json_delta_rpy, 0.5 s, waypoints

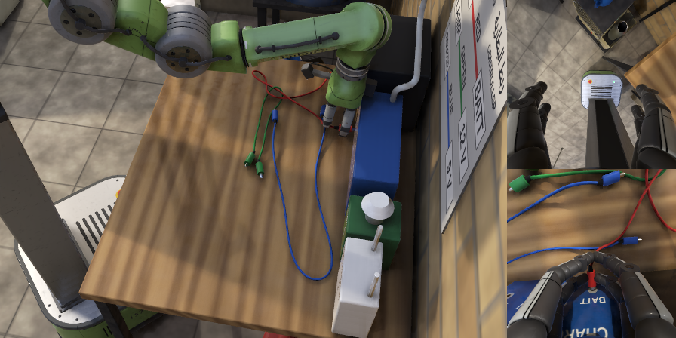R 494 -444 57, -6 6 -100, 75 66 0, 0, tips 18 -2 147, 18 7 148, -18 11 146, -18 -12 146. L 370 117 138, 0 0 -100, 0 -100 0, 126, tips 18 74 147, 18 -74 147, -18 -74 147, -18 74 147. Base. Camera -70 -1006 934, 33 51 -80, 83 -56 -1

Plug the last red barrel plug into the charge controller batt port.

{"right": {"position": {"x": 8.9, "y": -9.4, "z": 1.3}, "rotation": {"roll": -2.9, "pitch": -2.4, "yaw": 0.3}, "thumb": {"thumb_x": 0.0, "thumb_y": 27.2, "thumb_z": -18.3}, "index": {"index_x": 0.0, "index_y": -40.5, "index_z": -29.4}, "middle": {"middle_x": 0.0, "middle_y": -36.1, "middle_z": -23.4}, "ring": {"ring_x": 0.0, "ring_y": 36.4, "ring_z": -23.4}}, "left": {"position": {"x": -0.4, "y": 0.8, "z": 0.0}, "rotation": {"roll": 0.0, "pitch": -0.1, "yaw": 0.0}}, "base": {"forward": -0.1, "left": 0.1, "turn_left": 0.0}}
